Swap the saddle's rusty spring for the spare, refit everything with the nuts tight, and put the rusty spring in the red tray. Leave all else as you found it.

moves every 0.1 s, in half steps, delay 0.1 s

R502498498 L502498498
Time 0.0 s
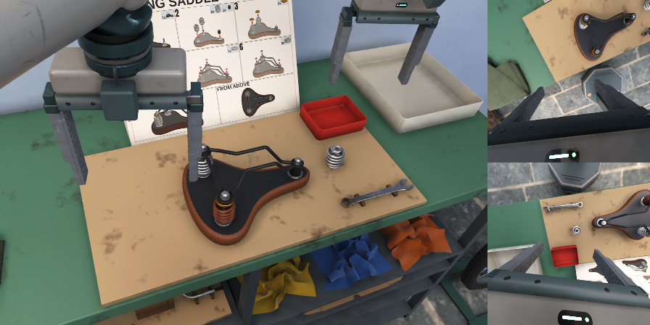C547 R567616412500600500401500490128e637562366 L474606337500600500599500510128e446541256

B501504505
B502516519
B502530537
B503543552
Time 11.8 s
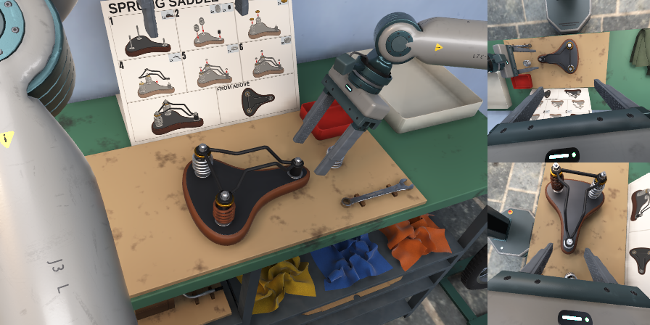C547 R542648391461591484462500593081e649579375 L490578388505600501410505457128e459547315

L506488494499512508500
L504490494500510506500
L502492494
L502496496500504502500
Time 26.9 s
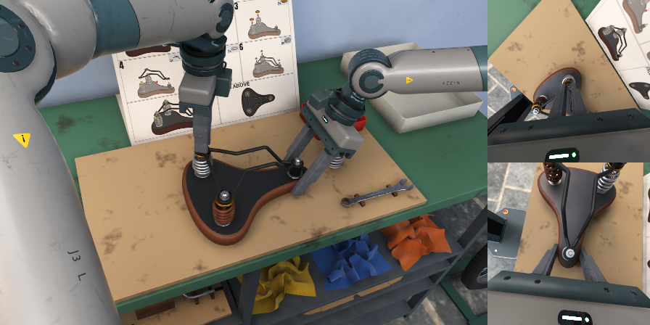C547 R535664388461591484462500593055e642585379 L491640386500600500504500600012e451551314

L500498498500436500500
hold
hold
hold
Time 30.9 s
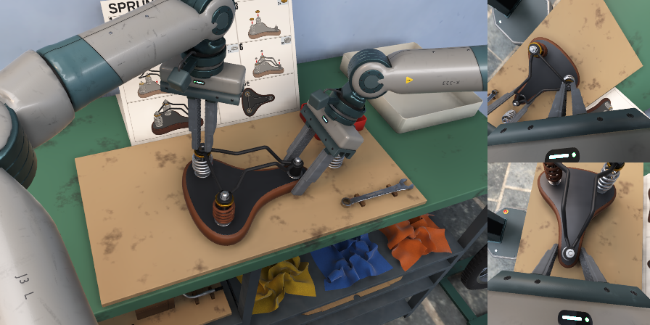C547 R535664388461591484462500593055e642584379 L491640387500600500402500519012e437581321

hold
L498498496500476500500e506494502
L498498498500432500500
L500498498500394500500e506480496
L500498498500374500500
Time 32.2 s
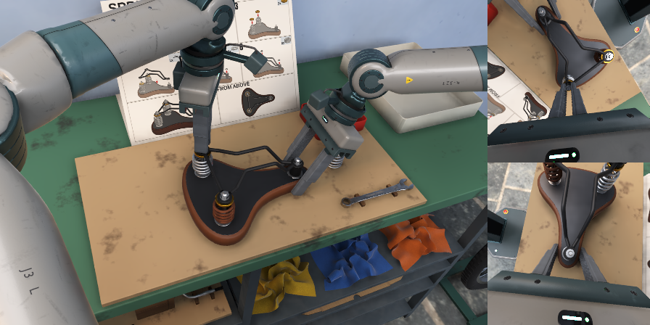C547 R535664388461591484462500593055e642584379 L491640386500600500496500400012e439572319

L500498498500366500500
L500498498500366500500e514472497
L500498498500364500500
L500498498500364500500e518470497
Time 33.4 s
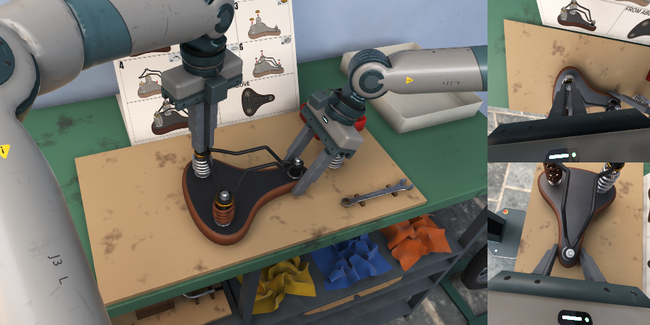C547 R535664388461591484462500593055e642584379 L491640386500600500570500572012e447556315

L498498498500366502500e534466496
L498498498500366502500
L498498498500390502500
L498498498500432502500e524484500
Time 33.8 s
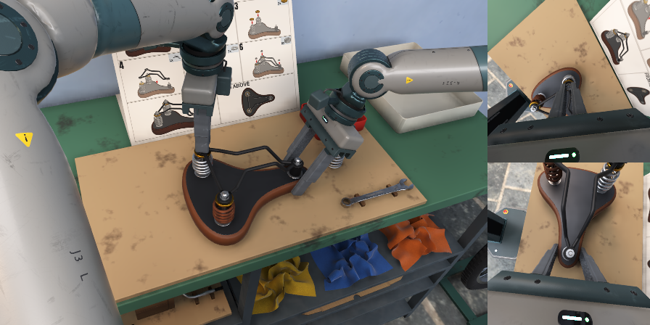C547 R535664388461591484462500593055e642585379 L491640386500600500496500600012e452549313

hold
hold
hold
hold
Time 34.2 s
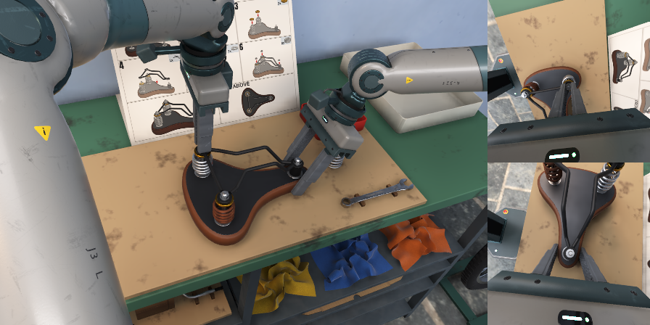C547 R535664388461591484462500593055e642585379 L491640386500600500467500594012e455547313

L498498496500500500510
L498498498500500500508
hold
hold
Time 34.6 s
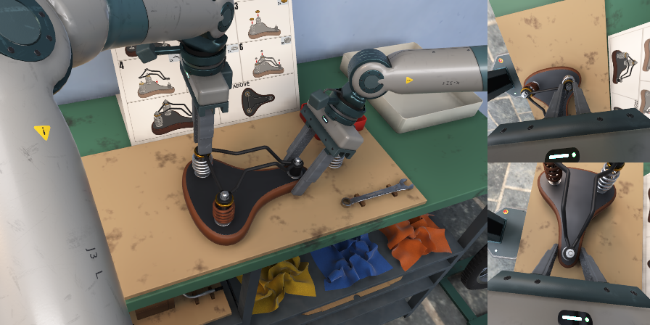C547 R535664388461591484462500593055e642585379 L491640386500600500467500594020e455547313

L500498496500524500500e482522507
L500498496500566500500
L498498496500606500500
L498500498500626500500
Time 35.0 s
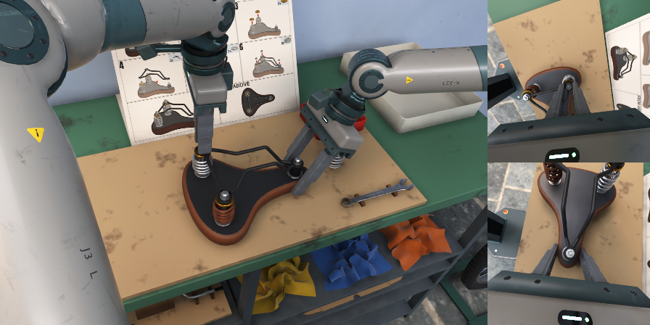C547 R535664388461591484462500593055e642584379 L491640386500600500480500598020e453549313

L498498498500632500500
L500498498500634500500e473544510
L498498496500634500500
L498498496500634500500e481538511
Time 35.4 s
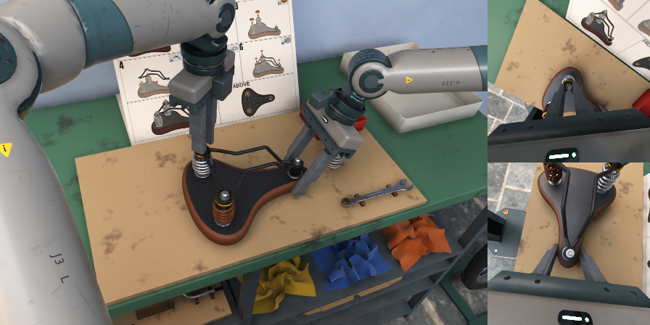C547 R535664388461591484462500593055e642584379 L491640387500600500554500584020e446557315

L498498496500634500500
L500500498500636500500e485538511
L498500498500636500500
L498500498500634500500e489536511
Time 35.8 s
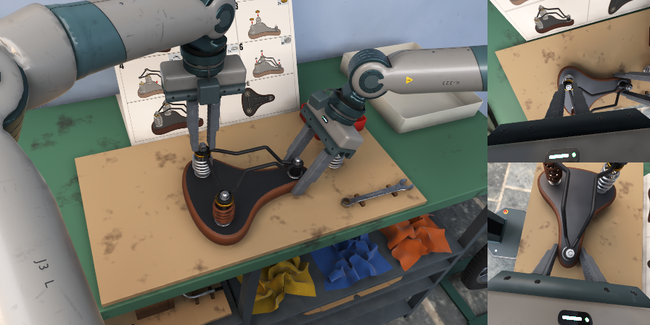C547 R535664388461591484462500593055e642585379 L491640386500600500598500519020e443563316

L498498498500634500500
L500498496500634500500e493532512
L500498496500634500500
L498500496500634500500e493530510
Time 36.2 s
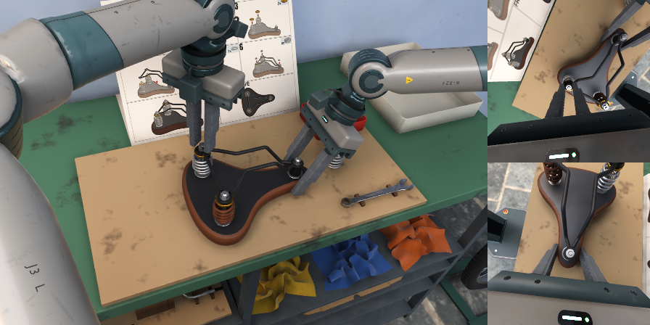C547 R535664388461591484462500593055e642585379 L491640387500600500582500442020e440569318

L498500496500634500500
L498500498500634500500e497528510
L500498498500634500500
L498498498500634500500e497526508
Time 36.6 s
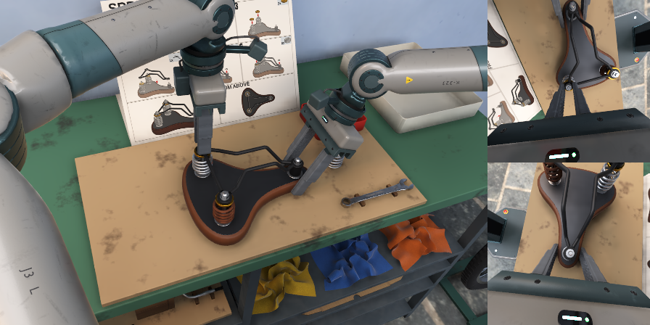C547 R535664388461591484462500593055e642585379 L491640386500600500515500401020e439573319

L500498498500634500500e502514506
L498500496500632500500
L500500496502632500500e500516506
L498500498500632500500
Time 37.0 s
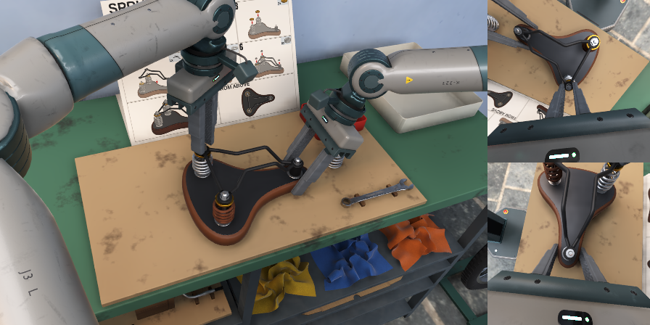C547 R535664388461591484462500593055e642585379 L491640386500600499440499420020e438576320

L498498498500632498500e498520506
L498498498500634500500
L500498498500614500500
L500498496500572500500
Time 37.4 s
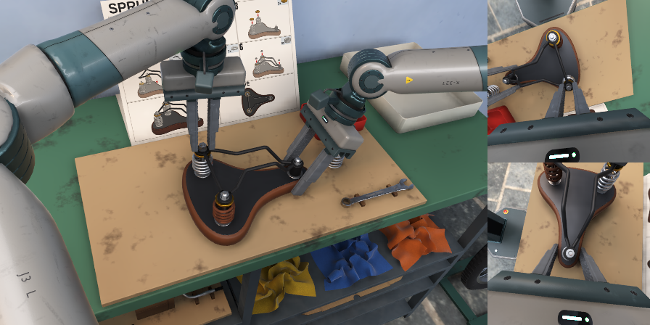C547 R535664388461591484462500593055e642584379 L491640387500600500401500487020e438579320

L500498496500532500500
hold
L498500498500502500480
hold
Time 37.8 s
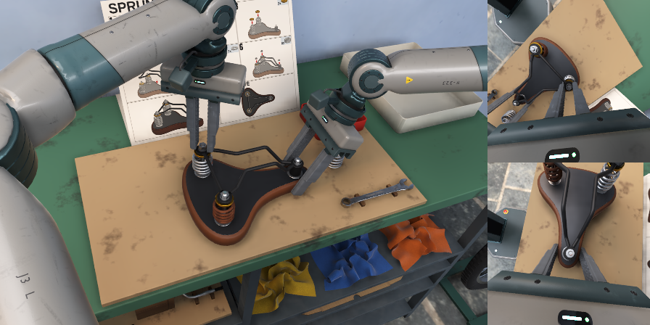C547 R535664388461591484462500593055e642584379 L491640386500600500402500519020e438581321

hold
hold
L500498498500480498500
L500498498500438498500e502490498
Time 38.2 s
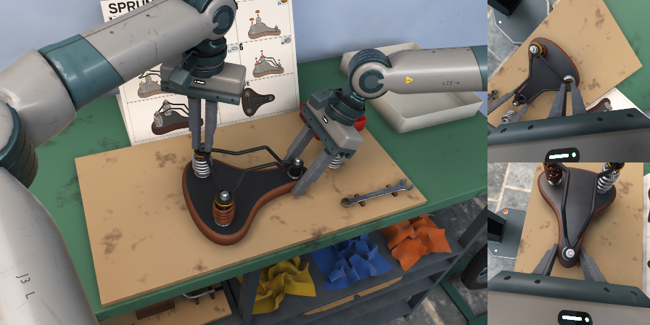C547 R535664388461591484462500593055e642584379 L491640386500600500402500519012e438581321

L500498498502398500500
L500498498502374500500
L500498498500368500500e504480494
L500498498500366500500
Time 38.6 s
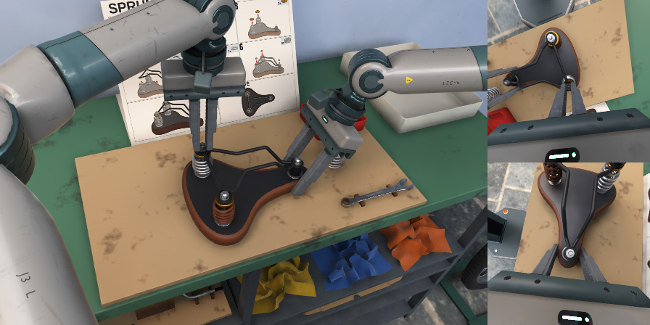C547 R535664388461591484462500593055e642584379 L491640386500600500408500461012e438578320

L500498498500366500500
L500498498500366500500e506482496
L500498496500366500500
L500498496500364500500e508474495
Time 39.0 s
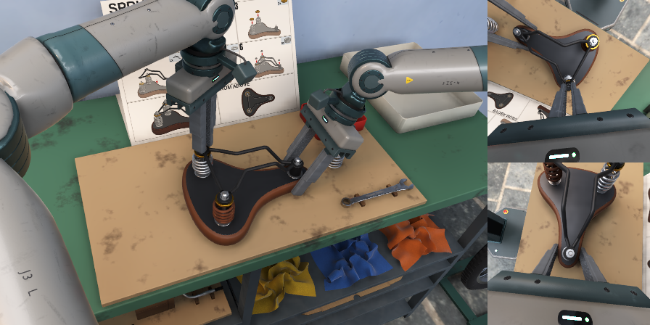C547 R535664388461591484462500593055e642585379 L491640386500600500455500411012e439575319

L500498498500364500500
L500498498500366500500e512472497
L500498498500366500500
L500498498500366500500
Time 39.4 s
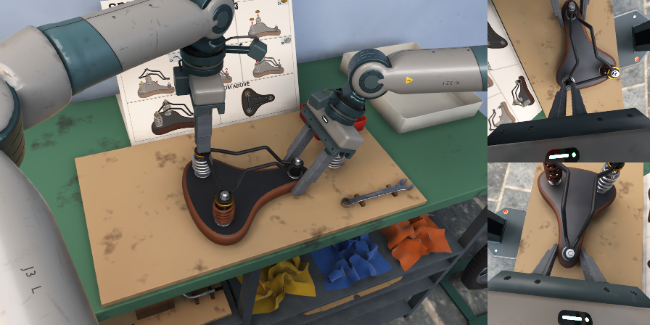C547 R535664388461591484462500593055e642585379 L491640386500600500533500406012e440570318

L500498498500366500500e516474497
L500498498500366500500
L500498496500364500500e520468495
L500498496500364500500
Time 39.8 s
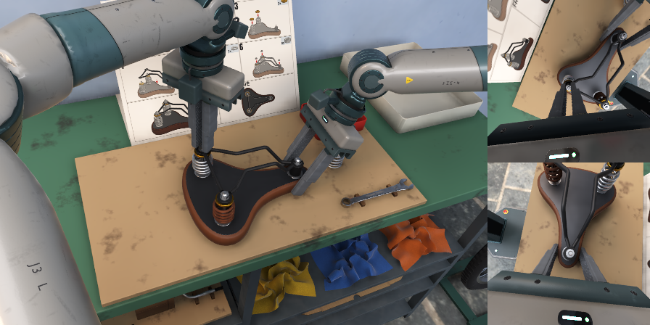C547 R535664388461591484462500593055e642585379 L491640386500600500591500458012e442565317

L500498496500366500500e522468497
L500498498500366500500
L500498498500366500500e526468498
L500498498500366500500
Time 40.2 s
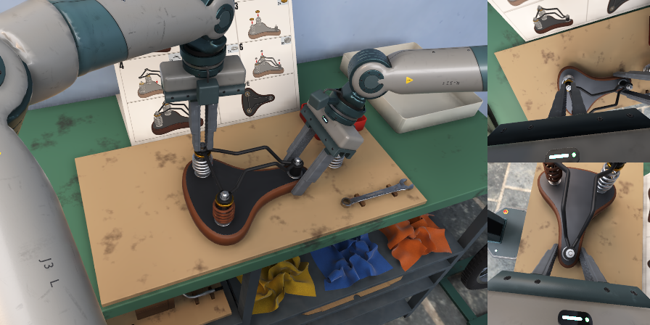C547 R535664388461591484462500593054e642585379 L491640386500600500593500537012e445559315

L500498498500366500500e530466496
L498498498500366500500
L500498498500364500500e534464496
L500498498500364500500
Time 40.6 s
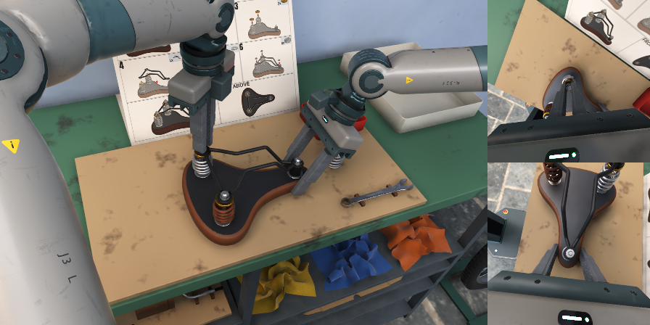C547 R535664388461591484462500593054e642585379 L491640386500600500538500593012e449553314

L498498498500386500500
L498498498500428502500
hold
hold
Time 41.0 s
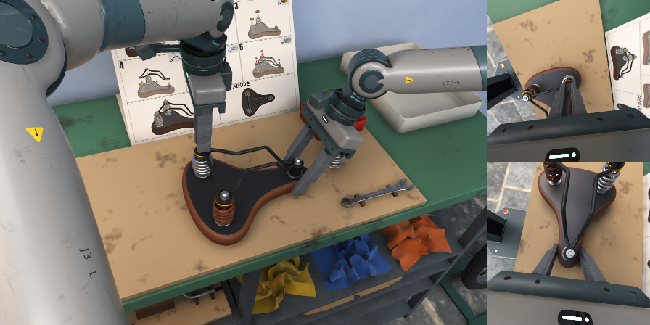C547 R535664388461591484462500593054e642584379 L491640386500600500471500596012e454548313

hold
hold
L500498496502500500510
L500498496502500500508
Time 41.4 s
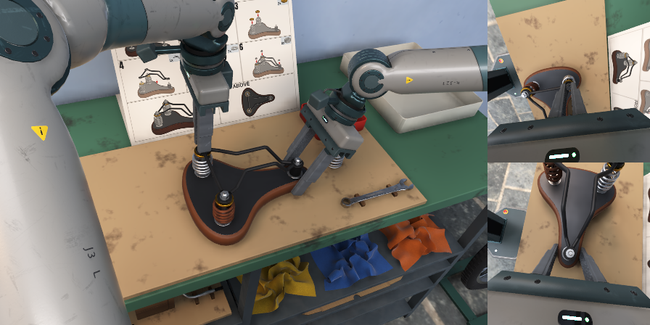C547 R535664388461591484462500593054e642584379 L491640387500600500467500594012e455547313

hold
hold
L498498498500520500500
L498498498500562500500e471540512
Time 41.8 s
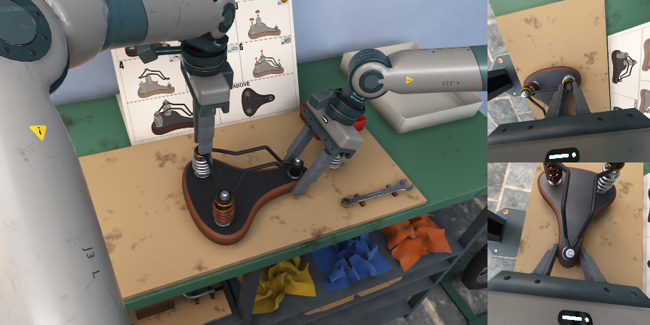C547 R535664388461591484462500593054e642584379 L491640386500600500467500595020e454547313

L498500498500602500500
L498500498500626500500
L498500498500632500500e469548514
L500498496500634500500
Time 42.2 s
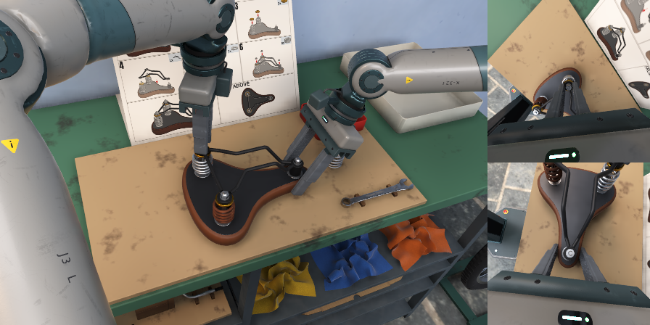C547 R535664388461591484462500593054e642585379 L491640387500600500525500597020e449553314

L498498496500634500500e479540513
L498500496498634500500
L498500498500634500500e485538513
L498500498500634500500
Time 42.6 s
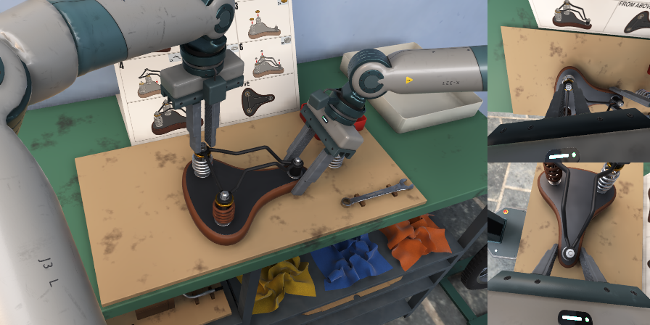C547 R535664388461591484462500593054e642585379 L491640386500600500587500549020e444560316

L498498496500634500500e487536511
L500498496500634500500
L500498498500636500500e491536511
L500500498500636500500
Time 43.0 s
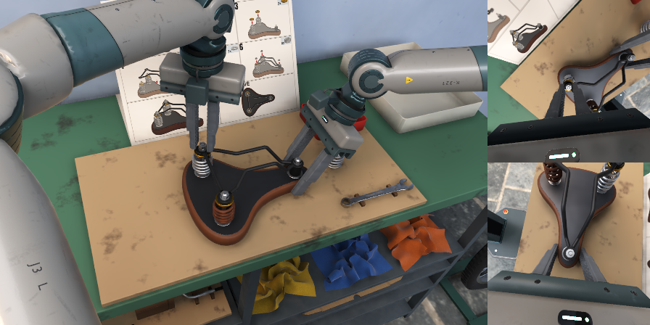C547 R535664388461591484462500593054e642585379 L491640386500600500596500471020e441566317

L498500498500634500500e493530510
L498500496500634500500
L498498496500634500500e495526508
L498498496502634500500
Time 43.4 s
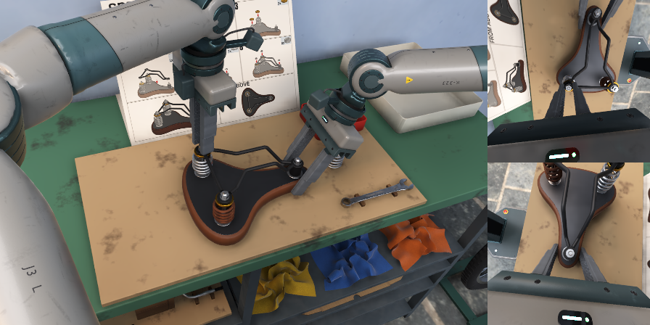C547 R535664388461591484462500593054e642584379 L491640386500600499546499411020e440571318

L498498498502634500500
L498500498500634500500e497526508
L500498498500634500500e502514506
L500498498500632500500e504510506
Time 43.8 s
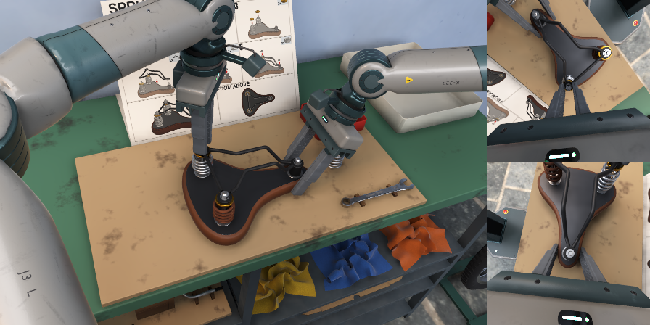C547 R535664388461591484462500593054e642585379 L491640386500600500458500409020e438576319

L500498496500632500500
L498500496500632500500e498522506
L498500498500632500500
L498498498500634500500e498524506
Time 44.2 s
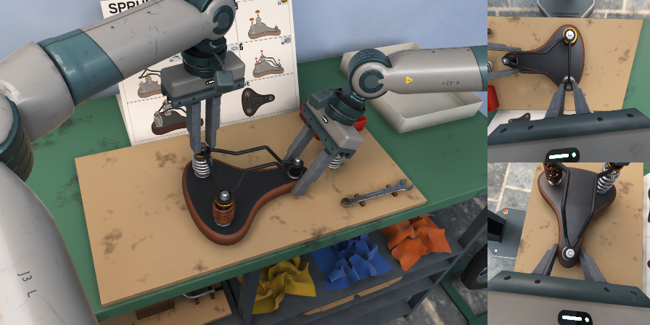C547 R535664388461591484462500593054e642585379 L491640386500600500406500466020e438579320

L500498498500618500500
L500498496500576498500
L500498496500536500500
hold
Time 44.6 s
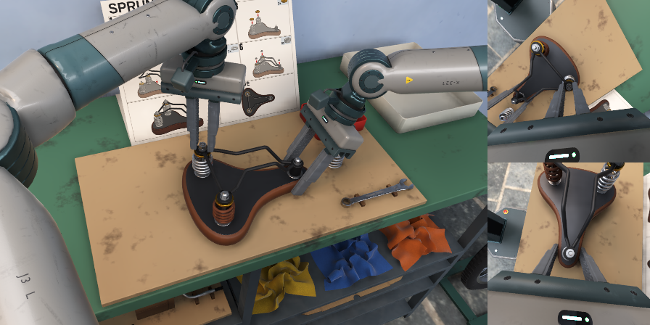C547 R535664388461591484462500593054e642585379 L491640386500600500401500517020e438581321

L498498498500502500480
hold
hold
hold
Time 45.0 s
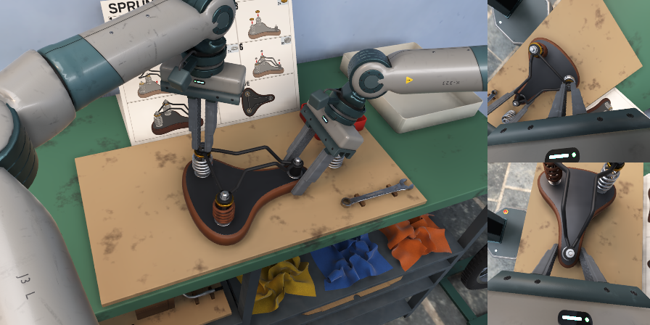C547 R535664388461591484462500593054e642585379 L491640386500600500402500519012e438581321

L500498498500482500500
L500498498502442500500e502490498
L500498498502400500500
L500498496502376500500e504480496
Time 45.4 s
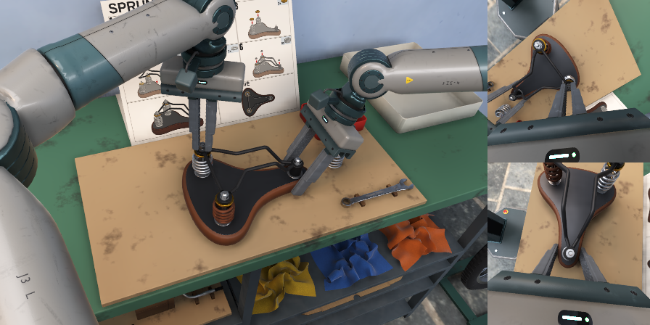C547 R535664388461591484462500593054e642585379 L491640386500600500400500500012e438581321

L500498496500366500500
L500498496500364500500e506478496
L500498498500364500500
L500498498500364500500e508478497
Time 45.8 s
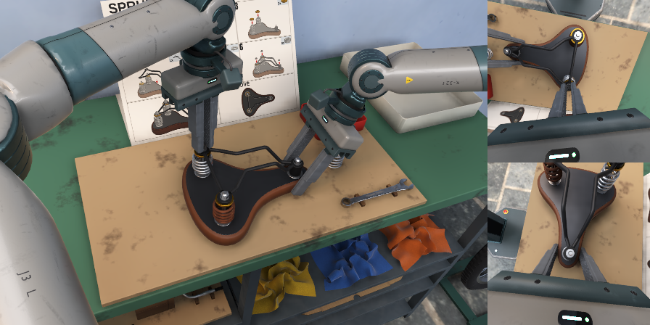C547 R535664388461591484462500593054e642585379 L491640386500600500430500429012e438577320

L500498498500364500500
L500498498500364500500e510476497
L500498498500364500500
L500498496500364500500e510476497
